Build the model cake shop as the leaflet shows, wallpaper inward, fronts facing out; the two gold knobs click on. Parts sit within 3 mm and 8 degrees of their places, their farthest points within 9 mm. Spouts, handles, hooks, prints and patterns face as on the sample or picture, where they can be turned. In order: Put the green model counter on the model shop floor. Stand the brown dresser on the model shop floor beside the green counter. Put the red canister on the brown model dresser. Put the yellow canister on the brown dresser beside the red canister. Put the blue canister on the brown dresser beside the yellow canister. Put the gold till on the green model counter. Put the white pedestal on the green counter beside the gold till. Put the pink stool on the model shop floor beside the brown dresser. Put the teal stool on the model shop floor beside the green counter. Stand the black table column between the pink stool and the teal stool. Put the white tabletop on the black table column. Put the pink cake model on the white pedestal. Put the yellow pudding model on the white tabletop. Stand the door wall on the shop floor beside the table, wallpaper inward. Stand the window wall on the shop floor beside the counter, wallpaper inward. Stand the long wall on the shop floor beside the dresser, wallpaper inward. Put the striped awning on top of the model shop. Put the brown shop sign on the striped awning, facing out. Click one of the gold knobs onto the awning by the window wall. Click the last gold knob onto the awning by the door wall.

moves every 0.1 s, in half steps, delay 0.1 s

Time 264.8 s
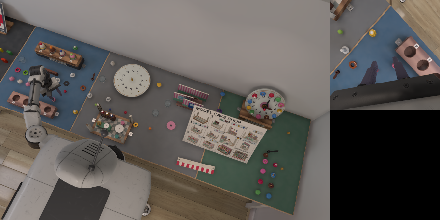C570 R351888410513598484422500438041e364819331

R436554532504496503500e519536555
R460550523502498504500e517532536
R480542514502498504500
R494526505
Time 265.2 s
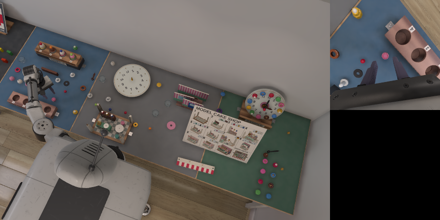C570 R340898416512598486424501436041e368827342

hold
hold
R501500502
R501502502
R505518497
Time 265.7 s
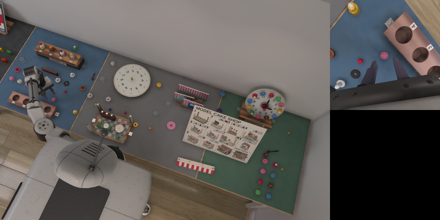C570 R339900416512598487424500435041e368829343

R508536494
R507544492
R506538493
R504530494
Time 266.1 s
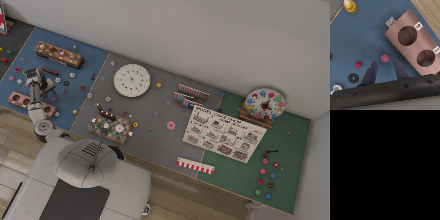C570 R340906415512598487424500435041e368832342

R503520496
R502510499
hold
hold
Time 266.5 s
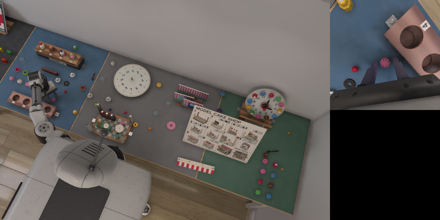C570 R341911415512598487424500435041e367835341

R498500501500500500478
hold
R500500500
hold
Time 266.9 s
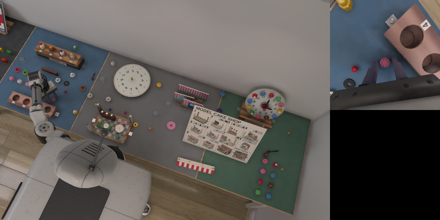C570 R341911415512598487424500435030e367835341

hold
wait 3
R502480499
R505458497e494468492
R517438490500502500500
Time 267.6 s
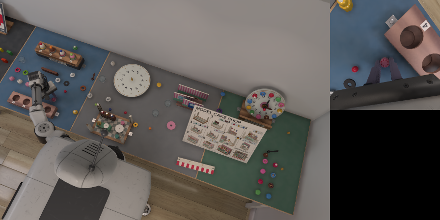C570 R341910414512598487424500435023e367834341

R537430480500506500500
R560432468499510498500
R578440459499512498500
R589454454499512498500e486456436
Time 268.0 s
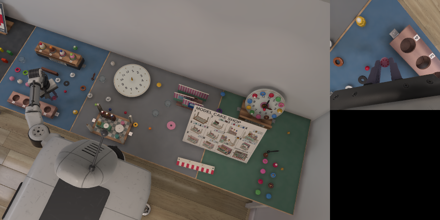C570 R348896411510599487421500438023e364824333

R594462451499512498500e490458445
R598472450499514498500e493464448
R602478448499514498500e495474452
R602482448499514498500e497478461
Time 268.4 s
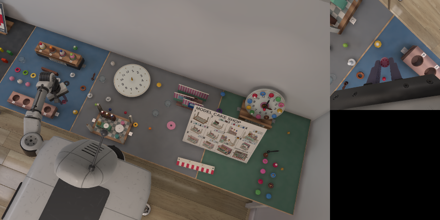C570 R367887400509599486416500446023e362816320

R601486446499514498500e499482470
R600490449499514498500e500480471
R602494448499514498500
R602498448499514498500
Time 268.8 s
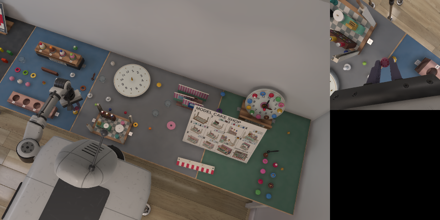C570 R388884389507599485411500455023e361811313

R602500448499514498500e502490495
R602504448499514498500e503492505
R600508449500514500500e501496513
R591514453500514500500e504498522
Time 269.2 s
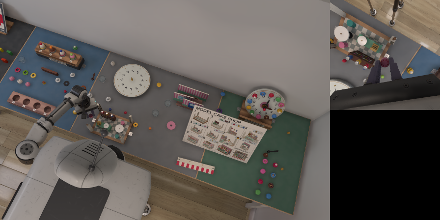C570 R409884378506599484407500464023e362809312

R577520462499512498500
R553522473499508498500
R534522482499504498500
R515516491
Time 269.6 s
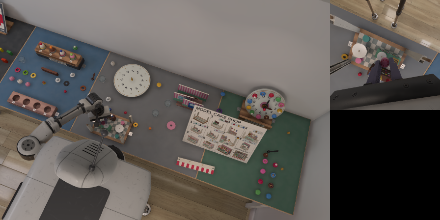C570 R425888370504599483404500472023e362809316

hold
hold
hold
R499502503
R499504503
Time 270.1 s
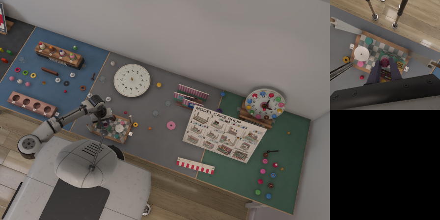C570 R427890369505598483404500473023e362811318

R500508500
R500510500
R500510500
R500510500
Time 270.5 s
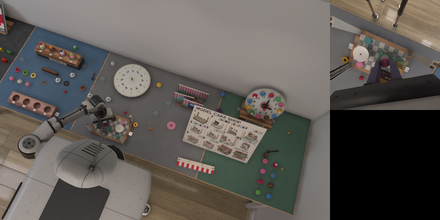C570 R427892369505598483404500473023e362812318

R500510500
R500510500
R500510500
R500510500
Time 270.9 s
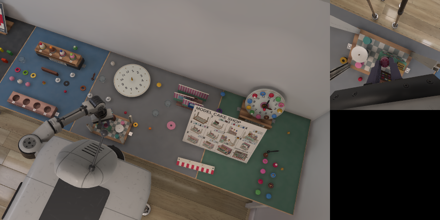C570 R427894369505598483404500473023e362813319

R500500500
hold
hold
hold
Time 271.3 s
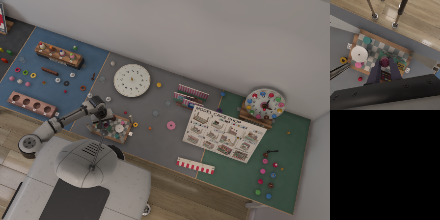C570 R427894369505598483404500473023e362813319

hold
hold
R500500500500500500512
hold
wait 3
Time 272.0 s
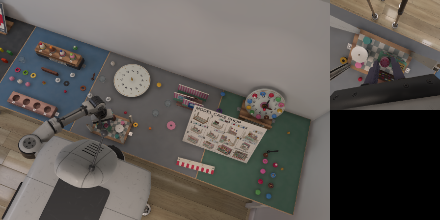C570 R427894369505598483404500473035e362813318

hold
R500494500
R500476500
R495458504
R484444514500496500500
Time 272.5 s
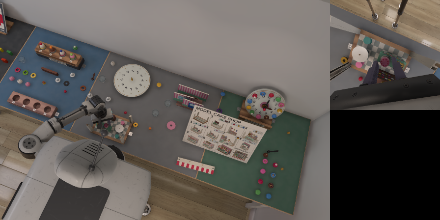C570 R427892369505598483404500473035e362812318

R471440527497490499500
R454444544496484497500
R442458556495480498500e505482502
R435472564495478498500e504492514
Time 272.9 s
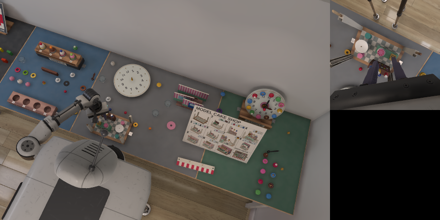C570 R421880374507598482406500467035e362808315

R432486567495478498500e503500521
R430498568495478498500e501508526
R432508563496478500500e502512528
R442518556497482499500e502520532
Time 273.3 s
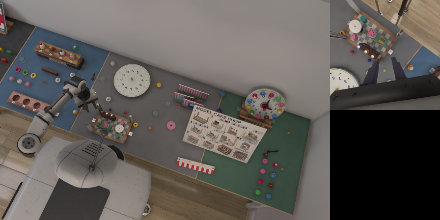C570 R407876388512597480412500452035e363807319

R454526544497486499500e501522526
R471530527499490498500
R486526513
R495514504
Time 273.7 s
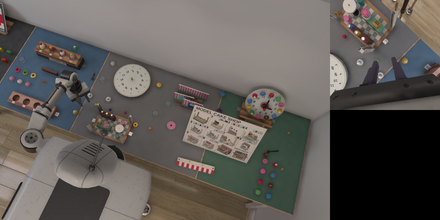C570 R397881397515597479418501443035e363812325

hold
hold
hold
B500503500
B500508500
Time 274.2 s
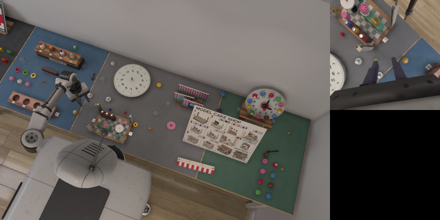C570 R397882398515597479418501442035e363813325

B500515500
B500522500
B500528500
B500533500
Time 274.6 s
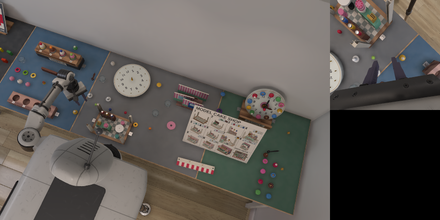C570 R392882400515597479418501442035e358813327

B500537500
B500540500
B500542500
B500542500
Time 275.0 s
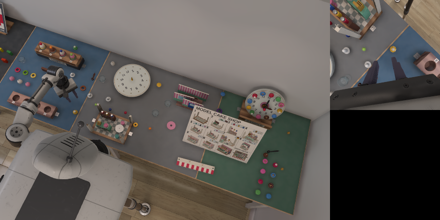C570 R377882405515597479418501442035e344813332

B500541500
B500539500
B500536500
B500531500
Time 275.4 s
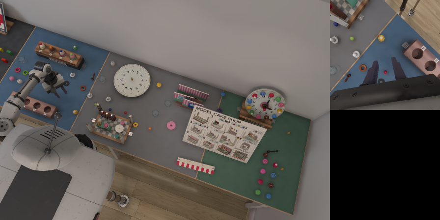C570 R361882411516597479418501442035e328813338

B500526500
B500520500
B500514500
B500507500
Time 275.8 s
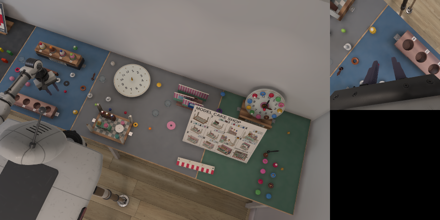C570 R350882414516597479418501442035e317813341

hold
hold
hold
hold
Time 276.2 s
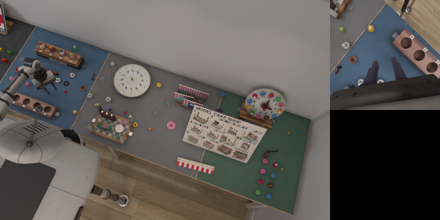C570 R349882415515597479418501442035e315813342

R486506513499496498500
R472512526497492499500
R459518539497486499500
R449524551496482497500
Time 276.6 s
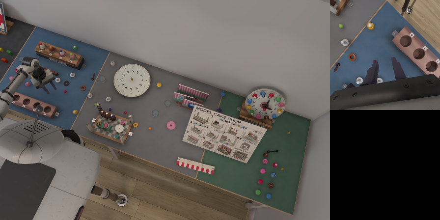C570 R346883418517596479420501440035e315814344

R438528560496480497500e512528550
R434532566496480497500e517528556
R432534567496478497500e522534561
R431536565496478497500e528536569
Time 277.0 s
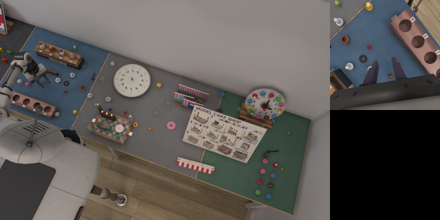C570 R334889430522595479429501429035e318820354

R438538560497480499500
R447536551499484498500
R462532538499488498500
R477526522500492500500
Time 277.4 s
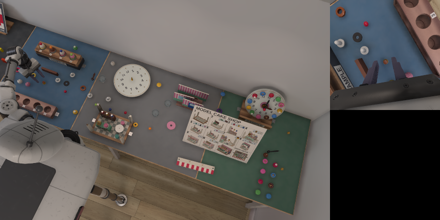C570 R321896442528594480440501420035e324828367

R490516511
hold
hold
hold
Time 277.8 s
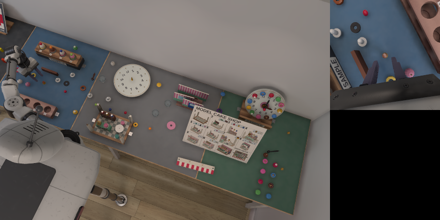C570 R318900445529594481443501418035e327832372

R505518497
R510534493
R514542491
R510538493
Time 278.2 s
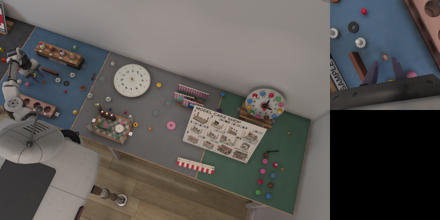C570 R319905444529594481443501418035e326833371

R508530494
R506520495e497502495
hold
R502502499
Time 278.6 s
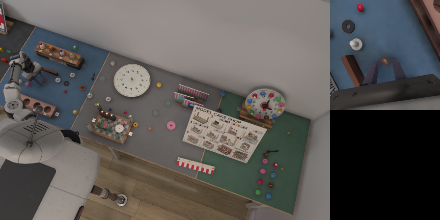C570 R321910443529594481443501418035e326836369

hold
R500502500500500500478
hold
hold
hold
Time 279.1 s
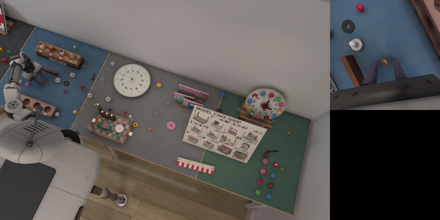C570 R321910443529594481443501418035e325836369

hold
hold
hold
hold
R500480500
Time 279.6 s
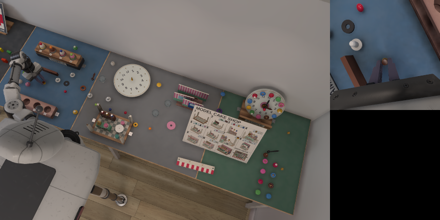C570 R321910443529594481443501418015e325836369

R504458498
R515438489500504500500
R529430477500510500500
R549430464500516500500e477450460
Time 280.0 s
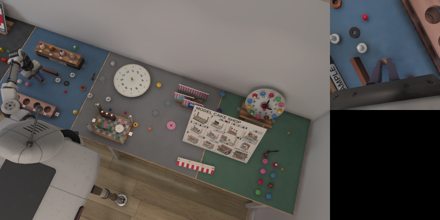C570 R323901442528594481441501419015e324832367

R568438453499520498500e478448453
R579448443499524498500e481452454
R583458441499526498500
R585464440499528498500
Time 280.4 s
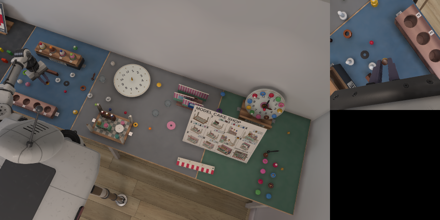C570 R337889431524594477430501429015e319822358

R587470441499528498500e493476475
R591476440498528501500e496472478
R591480440497528499500e499478487
R591484440499528498500e500482491
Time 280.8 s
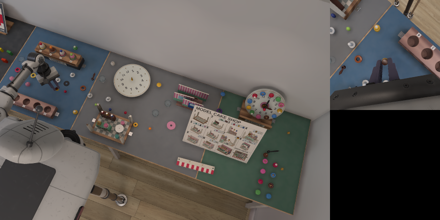C570 R355883419518594472417500445015e317816351

R592486442499528498500e501488497
R592488442499528498500e505488506
R593490443499528498500e509486515
R593492443499526498500
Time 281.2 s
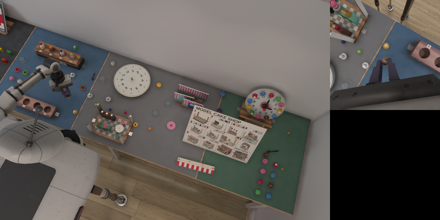C570 R374880406513594469407500463015e318812350

R595494442499526498500
R595496444500528500500
R594500445500528500500e526494552
R594502445499528498500e534490559
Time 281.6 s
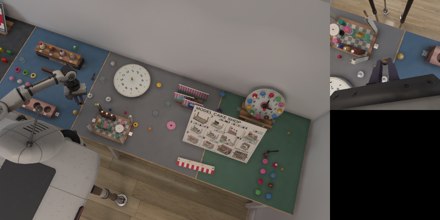C570 R394879394506594467402500482015e321811356

R594504445499528498500
R594506447499528498500
R594508447499526498500
R595512449500526500500
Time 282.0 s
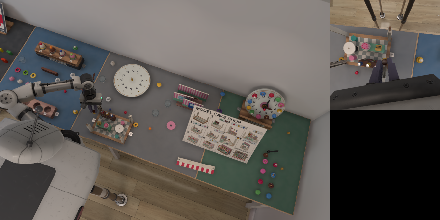C570 R413880383500594466400500502015e329810370

R595516449500528500500e584502591
R593520450500528500500e594504588
R590526451499526498500e602510580
R580532458499522498500
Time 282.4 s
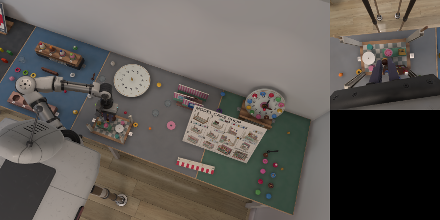C570 R432884372492594467403500522015e346811389

R566536467499518498500
R544536477500512500500
R524532489500506500500
R509520496
